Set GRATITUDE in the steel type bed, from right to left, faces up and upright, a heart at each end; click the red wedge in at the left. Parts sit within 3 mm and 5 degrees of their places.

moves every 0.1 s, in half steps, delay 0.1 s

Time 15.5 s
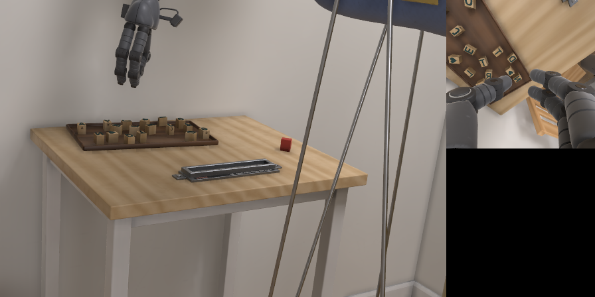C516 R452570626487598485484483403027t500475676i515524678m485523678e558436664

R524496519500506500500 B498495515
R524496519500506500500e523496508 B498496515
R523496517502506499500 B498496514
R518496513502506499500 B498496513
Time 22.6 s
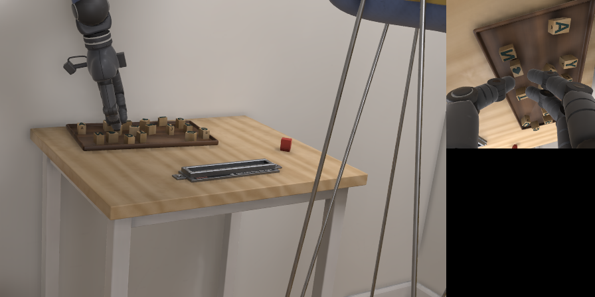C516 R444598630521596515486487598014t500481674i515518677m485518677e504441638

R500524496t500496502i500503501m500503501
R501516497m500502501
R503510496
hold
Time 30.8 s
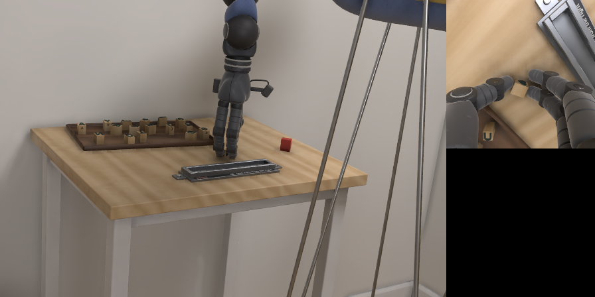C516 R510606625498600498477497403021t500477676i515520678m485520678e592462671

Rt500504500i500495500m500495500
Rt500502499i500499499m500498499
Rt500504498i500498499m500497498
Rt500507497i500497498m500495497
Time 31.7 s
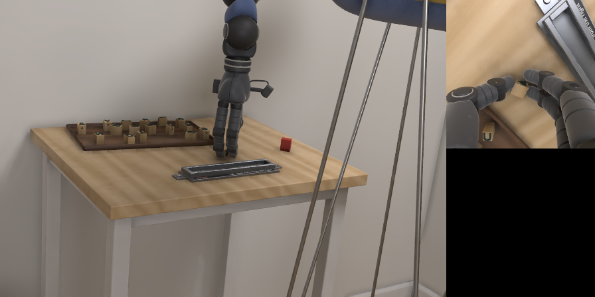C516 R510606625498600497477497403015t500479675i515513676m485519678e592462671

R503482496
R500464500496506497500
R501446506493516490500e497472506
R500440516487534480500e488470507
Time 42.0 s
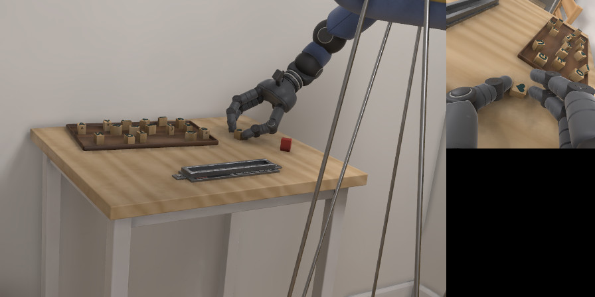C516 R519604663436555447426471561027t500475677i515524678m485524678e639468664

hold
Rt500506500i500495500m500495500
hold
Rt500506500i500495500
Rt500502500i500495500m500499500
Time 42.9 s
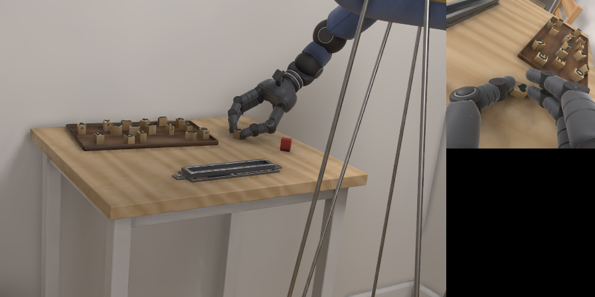C516 R519604663436556447426471561016t500481676i515517678m485521679e639468664

R501490497t500507498m500491497
R501478497
R503460489
R505442472500502500500i500499500
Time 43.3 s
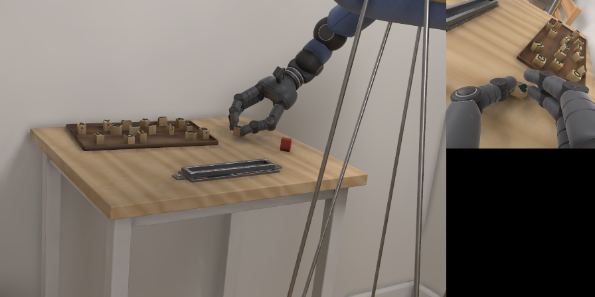C516 R519601663435556448426471561013t500482676i515514676m485521679e640467664

R514442441500506500500
R523458404500510500500
R530478377500512500500
R530492370501512502500
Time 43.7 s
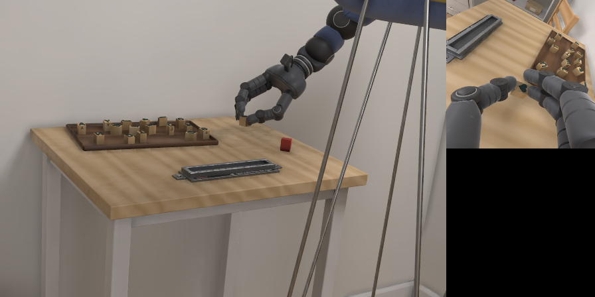C516 R522591648433556451429472565013t500482676i515513676m485521679e650458662

R530498370499512503500
R530502370498512501500e517498493
R528504378498512501500
R524508396498510501500
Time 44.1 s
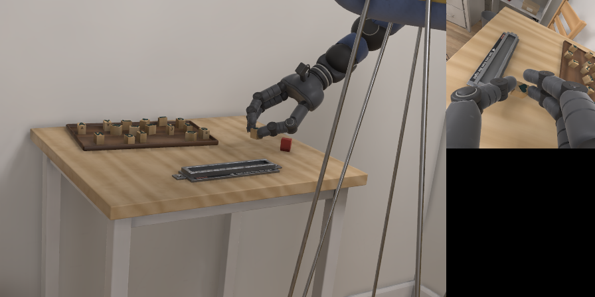C516 R527592621429556458435471571012t500482676i515513676m485521679e657455660

R520510423
R512510450501502502500
R507506471
hold
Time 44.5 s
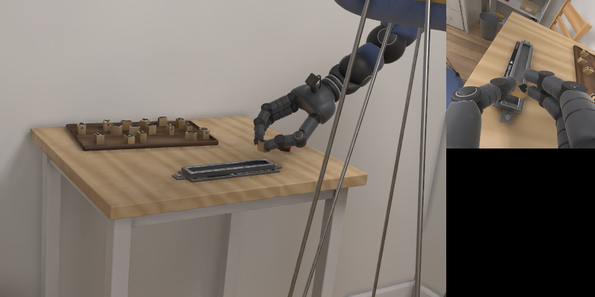C516 R530594607427556461439471573012t500482676i515513676m485521679e658458659

hold
hold
R500504500
R501510502503500501500
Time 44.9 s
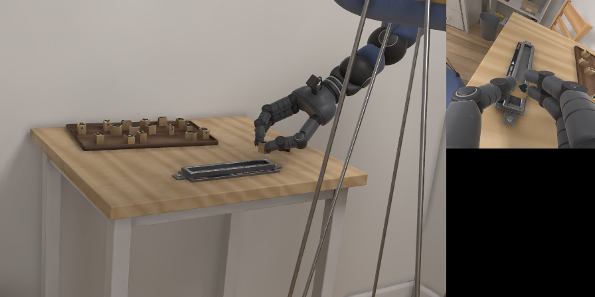C516 R531594606427555461439471573012t500482676i515513676m485521679e658458659

R501516502504502500500
R503520501507502501500
R502520499
R502518499
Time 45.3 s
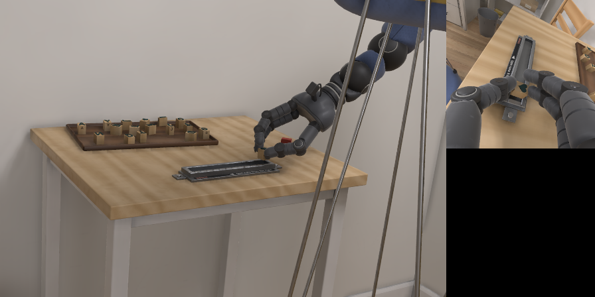C516 R531599607426557463439468573012t500482676i515513676m485521679e658461658

R503512501
R504508500
R504504498
R501502497
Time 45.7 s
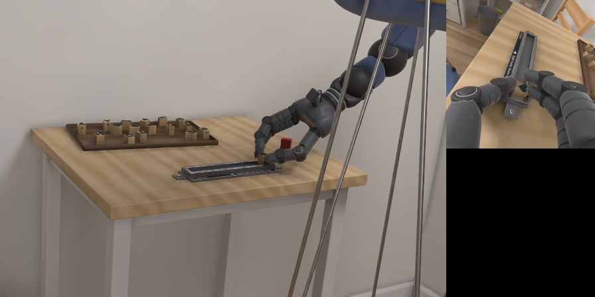C516 R531602607426557463439468573012t500483676i515513676m485522679e657463658

Rt500505498m500490496
hold
hold
Rt500503499m500495499
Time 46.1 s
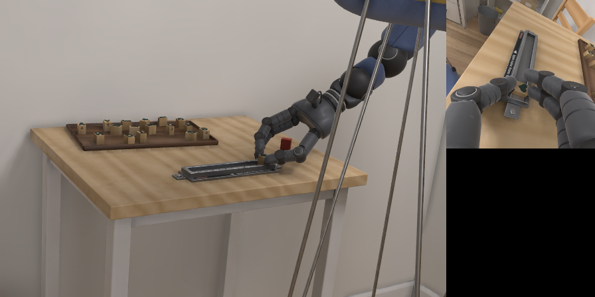C516 R531602607426557463439468573013t500482676i515513676m485521678e657463658

Rt500501500m500500501
Rt500499500i500502500m500502500
Rt500497500i500503500m500503500
Rt500496500i500505500m500503499
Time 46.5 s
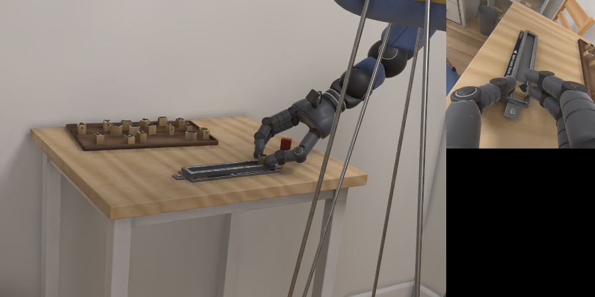C516 R531602607426557463439468573015t500481677i515514676m485523679e657463658

Rt500494500i500506501m500504500
Rt500495500i500507502m500501500
Rm500499500
Ri500504501
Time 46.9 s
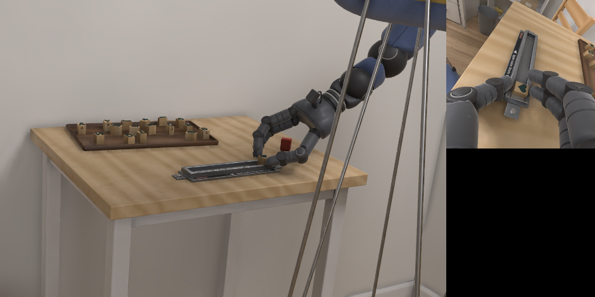C516 R531602607426557463439468573026t500475677i515521677m485526679e657463658

hold
R501492497i500502500m500499500
R501480497
R492464506502500499500
R480450522
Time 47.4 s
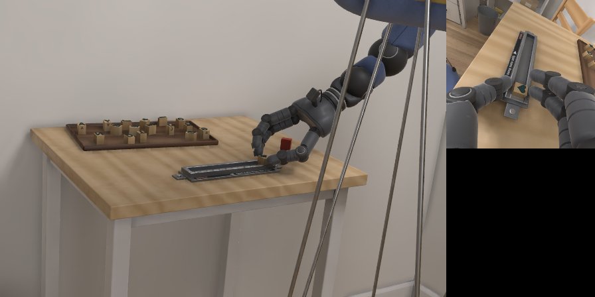C516 R531601607426557463439468573027t500475677i515524678m485525678e657462658

R460452549503500496500
R439468576501500493500
R423486593502498490500
R418494601502498492500e456514515
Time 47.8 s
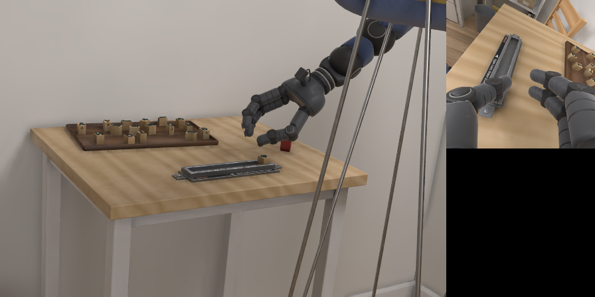C516 R523592618428559464439469572027t500475677i515524678m485524678e657457660

R420496600502500492500e449516516
R421498599503500489500
R429502588504500491500
R440506575503500494500
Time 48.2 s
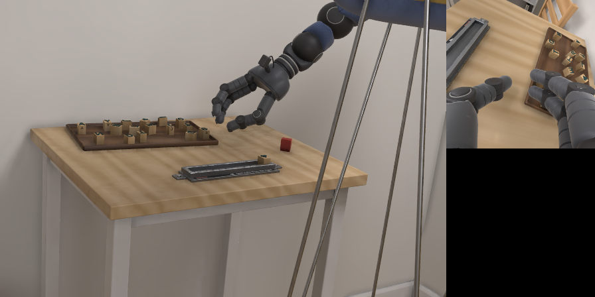C516 R507592640432564464436473572027t500475677i515524678m485524678e646461663

R455508556
R471506534501500497500
R486506516
hold
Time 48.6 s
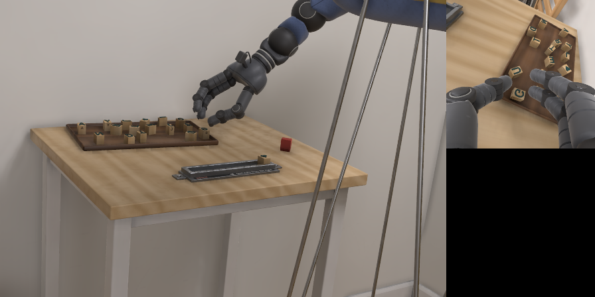C516 R497594654434566464435474571027t500475677i515524678m485524678e638466665

hold
hold
R502504499502502499500
R502514499
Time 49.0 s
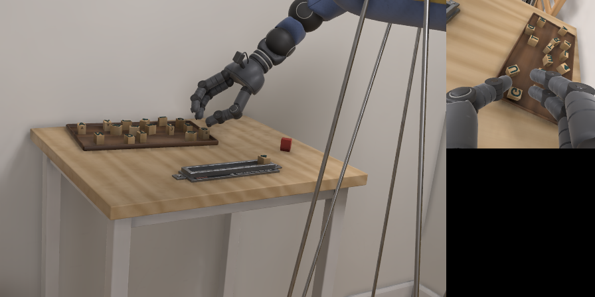C516 R496595654435567464435474571027t500475677i515524678m485524678e637467665

R501522497
R501526497
R501524497
R501516497
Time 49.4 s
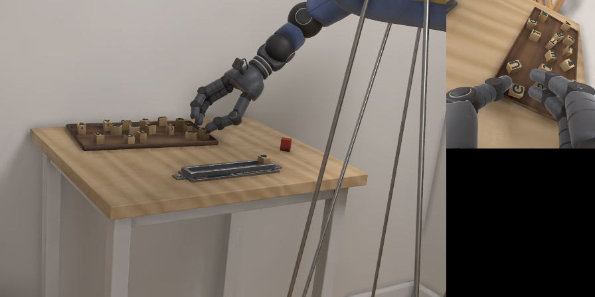C516 R496599655435567465435474572027t500475677i515524678m485524678e635469664

R501506497
hold
hold
Rt500504500i500496500m500495500
Rt500505500m500494500
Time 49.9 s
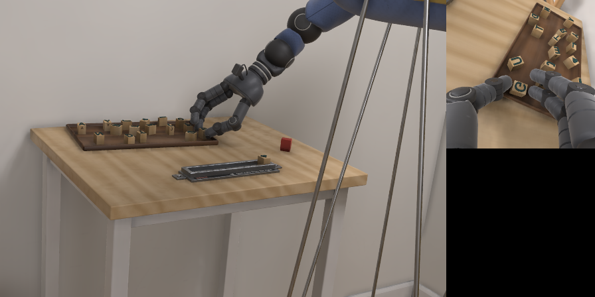C516 R496602655435567465435474572027t500475677i515524678m485524678e635471664

Rt500505500i500496500m500494500
Rt500505500i500495500m500494500
Rt500500499m500499499
Rt500499500i500496500
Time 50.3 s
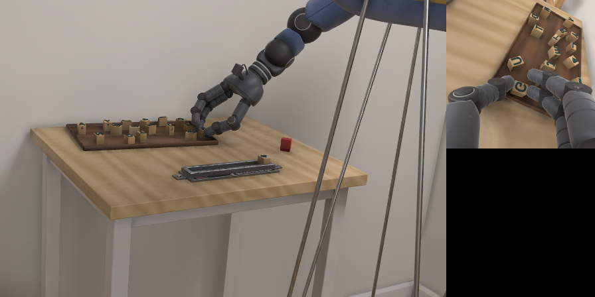C516 R496602655435567465435474572018t500479677i515520678m485520679e635471664

Rt500504498i500500499m500495498
Rt500508498i500498499m500493498
R501496497t500510497i500497498m500492498
R501486497i500497499m500492498e499492503
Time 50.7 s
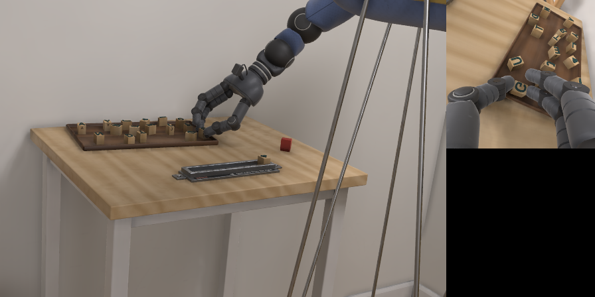C516 R496602655435567465435474572016t500480676i515517677m485519678e635471664

R502470495t500507498m500491497e505482504
R509450484t500506498m500490497e522468504
R521438466
R542448434
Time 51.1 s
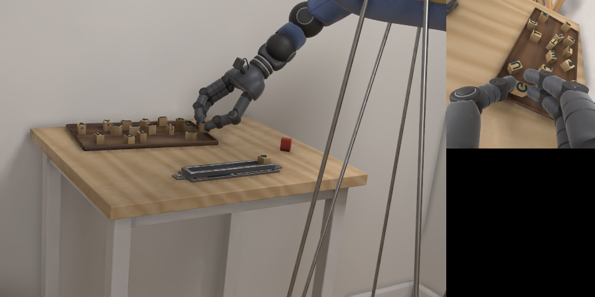C516 R497597653435567465435474572013t500482676i515514676m485520679e637467665

R562470403
R571488387
R571496387
R571500387498498501500
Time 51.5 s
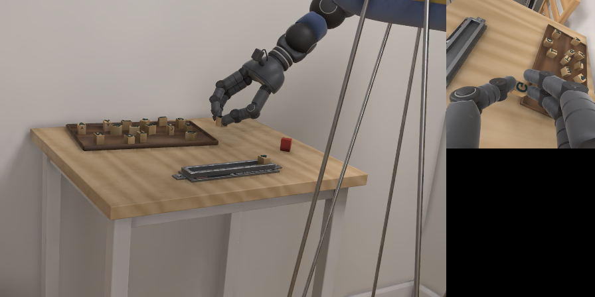C516 R508590635435567466435474572013t500482676i515514676m485520679e648459663

R570506393
R561512406500498500500e515494494
R549518422e509502495
R531516447
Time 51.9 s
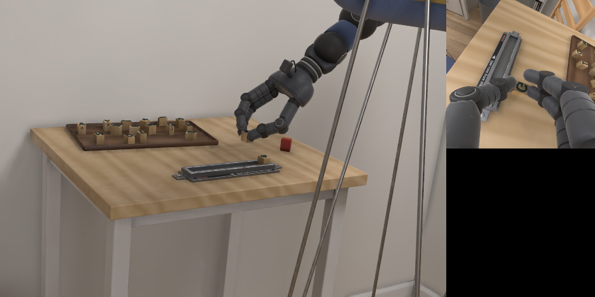C516 R522591613435567465435474571013t500481676i515514676m485520679e655457661

R521514466498498501500
R510506485
R503500494
hold
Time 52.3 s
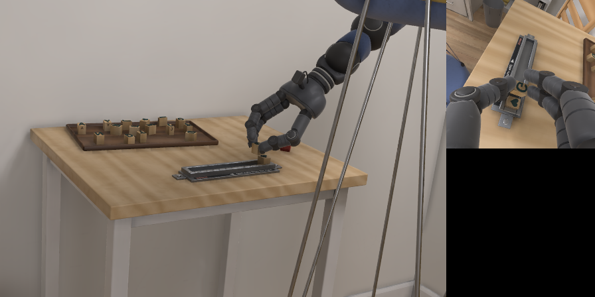C516 R527595605435567464434474571013t500481676i515514676m485520679e655458660

hold
R499502498502500499500
R499508498504500500500
R498514496505502502500
R500518496505502502500
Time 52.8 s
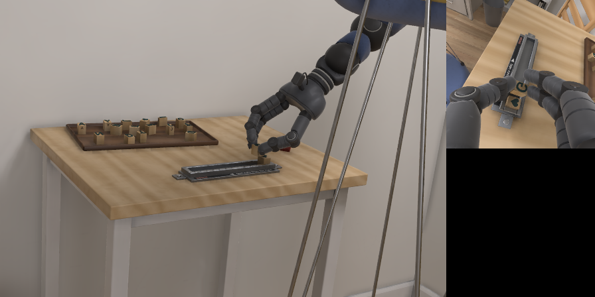C516 R526596605435568465434473570013t500482676i515514676m485520679e655459660

R501520497
R501516497
R504512498
R504506500
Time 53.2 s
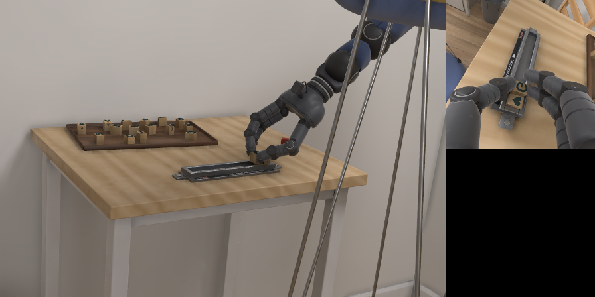C516 R526600605434568467435471570013t500481676i515514676m485520679e654462660

R504504500
R501502497
hold
hold
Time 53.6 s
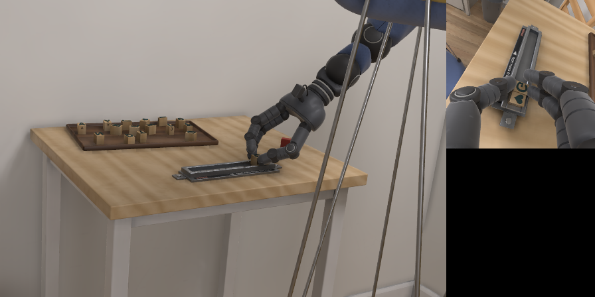C516 R527602605434568467435471570013t500481676i515514676m485520679e654463659

hold
Rt500504499m500492497
Rt500501499m500497499
Rt500499500i500501500m500501500
Rt500498500i500502500m500502500
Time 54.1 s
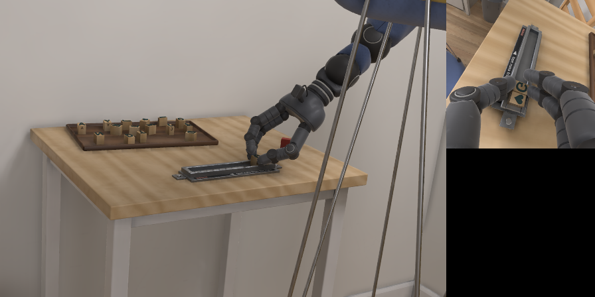C516 R527602605434568467435471570014t500481676i515514676m485520679e654463659

Rt500497500i500504500m500504500
Rt500496500i500505500m500504500
Ri500505501
Rt500497500i500505501m500501499
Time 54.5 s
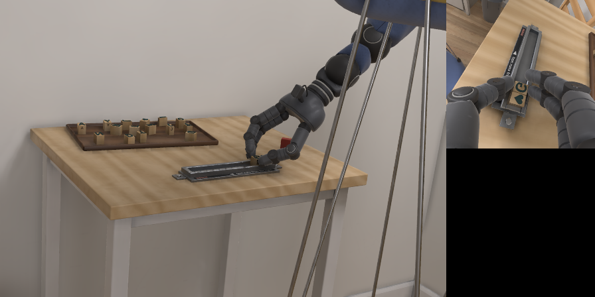C516 R527602605434568467435471570021t500478676i515517676m485524679e654463659

R501496497i500505501
R501484497i500504501m500499499
R496468500502502499500
R473454510502506499500
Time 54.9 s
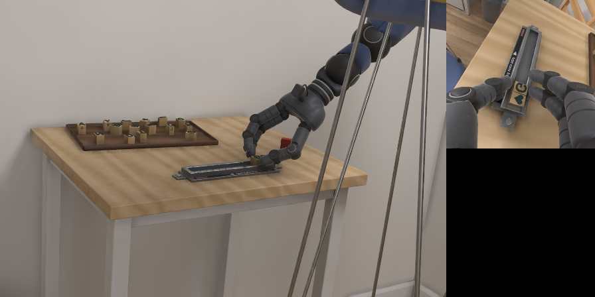C516 R527601605434568467435471570026t500475676i515522677m485525678e654462660

R443448521502510499500
R411462534503520496500
R389482543503528496500e453534509
R378494547504534498500e438548508
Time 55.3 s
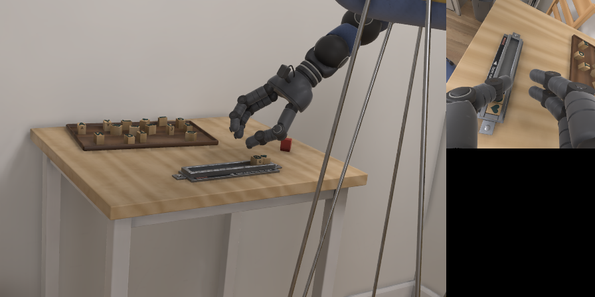C516 R516592610433569474441471575027t500475676i515523678m485525678e652461661

R375496551504536500500e437554504
R379498549504536503500e435558501
R379498549505536504500
R380498546503536505500
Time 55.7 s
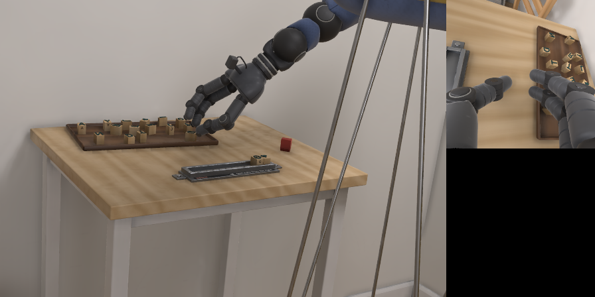C516 R489591623429570492461471587027t500475676i515523678m485525678e638473662

R380498546504536507500
R381502548502534508500e420564486
R383504549503534510500e416560484
R392508544503528510500e421558479
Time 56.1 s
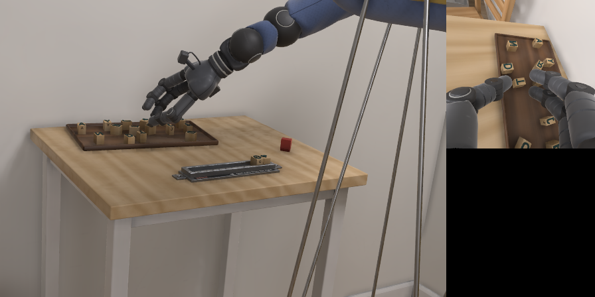C516 R464592634426566511486469594027t500475676i515523678m485525678e622487660

R410514535502522508500e433552477
R438514524501512506500e452536483
R466512513502506504500e469522489
R487506505
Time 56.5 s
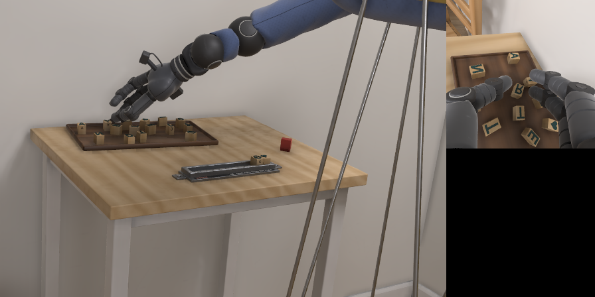C516 R444594644425562523502468595027t500475676i515523678m485525678e607496657

hold
hold
hold
hold
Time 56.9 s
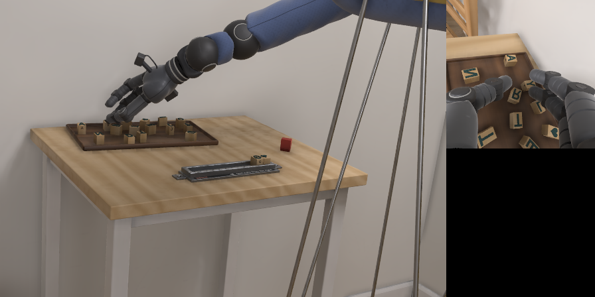C516 R442595645425562524503467594027t500475676i515523678m485525678e605498656

hold
R500504500
R502514504t500503499i500498500m500497499
R502522504500502500500t500503500m500497500
R501528502t500501500i500499500m500499500
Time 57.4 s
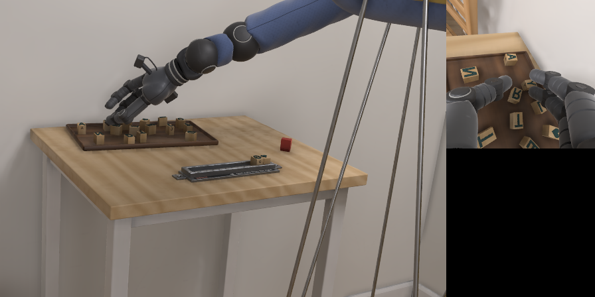C516 R442597645425562524503467594026t500475676i515523678m485524678e605498656

R499524498t500504499i500497499m500497499
R501518497t500500501i500501500m500500501
Rt500503500i500498500m500498500
R501500497t500505498i500496499m500496499
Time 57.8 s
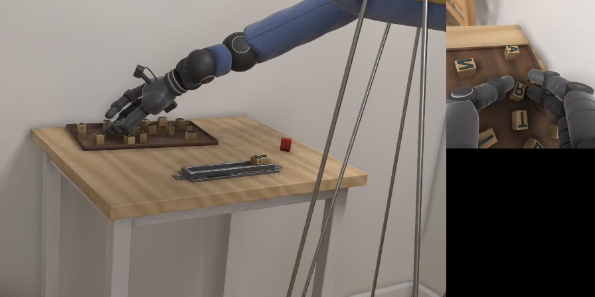C516 R442603646425562524504467594020t500478676i515521677m485521677e604502654

Rt500507497i500494499m500494498
Rt500498501i500500501m500500501
Rm500502501
Ri500499501m500503501
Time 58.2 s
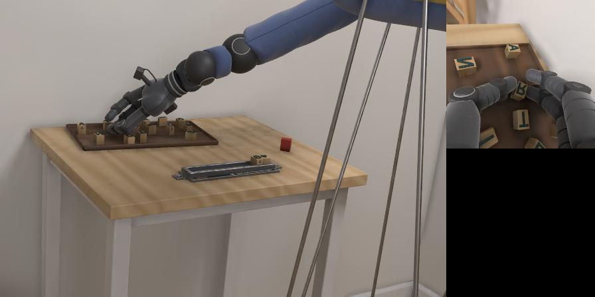C516 R442603646425562524504467594013t500483675i515517677m485518677e604502654

Ri500496500
Ri500495500
Rt500501500i500500499m500499500
Rt500505498i500499499m500497499
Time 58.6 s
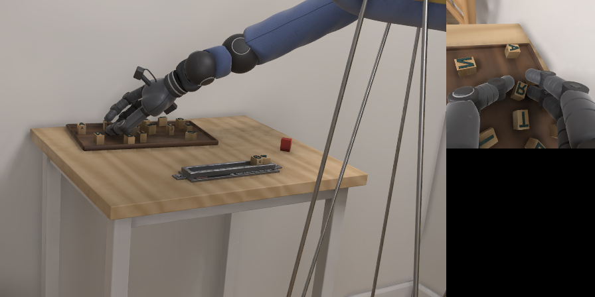C516 R442603646425562524504467594018t500478677i515515678m485521678e604502654

Rt500504500i500498500m500497500
Rt500505500m500496500
Rm500496501
Rt500503500m500496500
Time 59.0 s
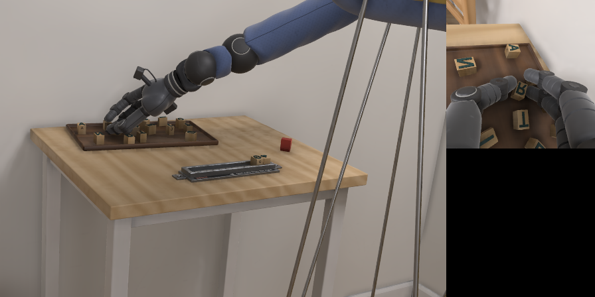C516 R442603646425562524504467594011t500483676i515514678m485518678e604502654

Rt500501499m500499499
Rt500504498i500497499m500497498
Rt500507497i500495498m500495497
R501494497
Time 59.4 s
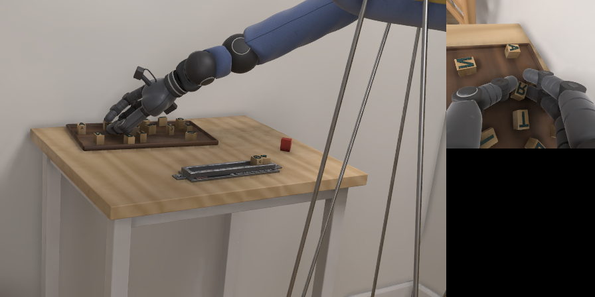C516 R442603646425562524504467594008t500484676i515512677m485517678e604502654

R501484497m500494498
R503470496m500493498e503484510
R513452491500494500500e517468518
R527440483500484500500e535452527
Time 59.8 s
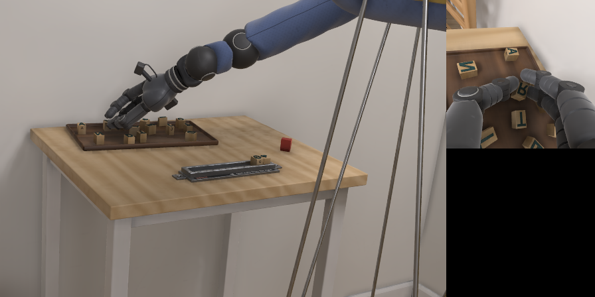C516 R443599645425562524504467594005t500486675i515509676m485518678e605500655

R550450471500462500500i500499500
R568470461500442500500
R576486459498430501500
R574494460497426499500e531438524
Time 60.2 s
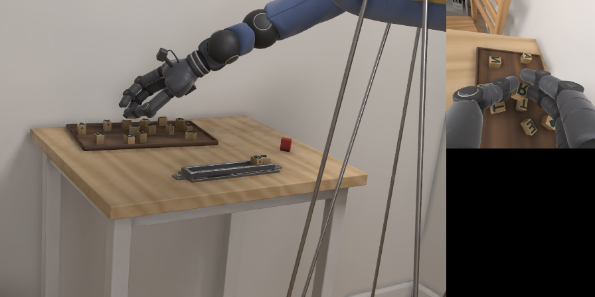C516 R454591638421562501475467591005t500486675i515508676m485518678e615488660

R574498460497424499500e512444523
R571496460497422499500e494454519
R573498459497422499500e477464517
R570496458499424498500
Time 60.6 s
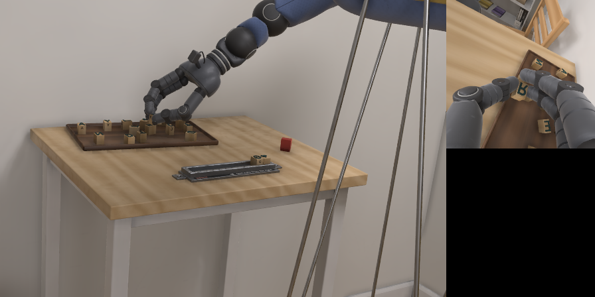C516 R469591628433562459431467564005t500486675i515508676m485518678e620477665

R569498459499424498500
R569496459497424499500
R568496457497424499500e396476513
R567496455499424498500
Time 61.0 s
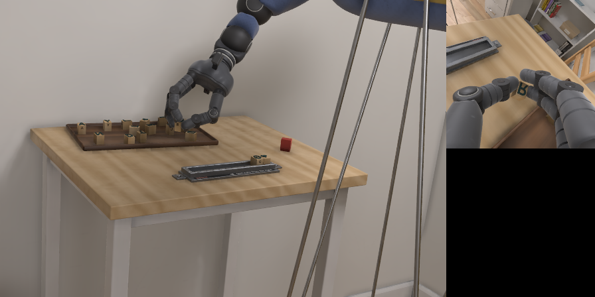C516 R485591619463561430408466520005t500486675i515508676m485518678e610471668

R565496456501422497500
R565498456501422497500
R564500454501424497500m500492497e344472488
R564504454501426497500e344472479
